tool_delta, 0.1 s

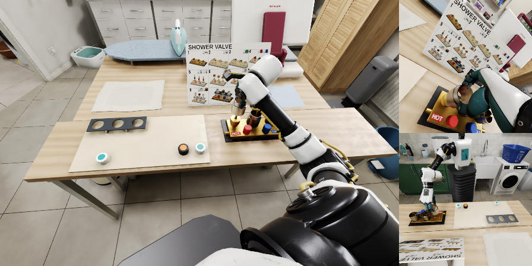R 176 459 544, 0 100 0, 0 0 100, 45, tips 15 17 124, 24 77 125, 7 78 125, -10 43 55, -22 42 51. Base. Camera 630, 1 78 63, 100 -2 0

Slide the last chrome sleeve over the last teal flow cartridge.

R501500525500500500485t502526494i499487498m499486496r500499500l500500500 B500500500
